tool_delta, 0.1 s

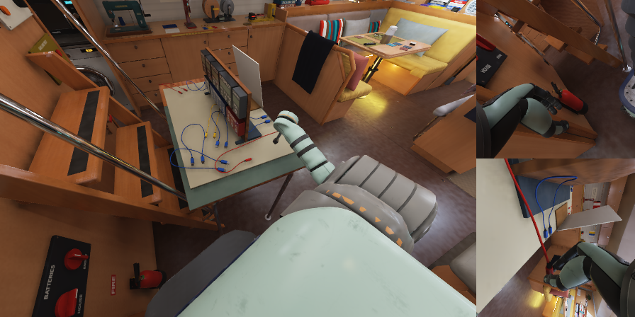R 249 526 600, 62 74 26, -39 0 92, 1, tips 14 30 105, 13 50 107, 6 38 53. L -345 865 -194, 0 100 0, 49 0 -87, 22, tips 12 -22 104, 18 -57 105, 4 -57 105. Base. Head -39 51. Camera 1475, 2 79 61, 100 -2 0

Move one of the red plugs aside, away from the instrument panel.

R523503538499501500499t501514495i503485495m500500500 L500500500500500500501t500500500i500499500 B500500500 E499500
